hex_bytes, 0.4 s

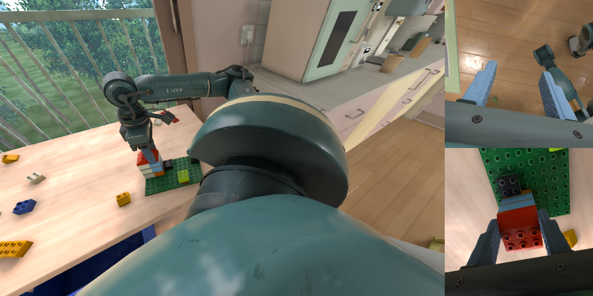R -224 347 322, -1 100 0, 30 1 -95, 47. L -404 220 -140, -1 100 0, 87 0 50, 54. Base. Head -71 45. Camera 440, 0 71 71, 100 0 0

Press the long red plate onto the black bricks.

8007FF7C0800800800704800800800800800800815800800800800800
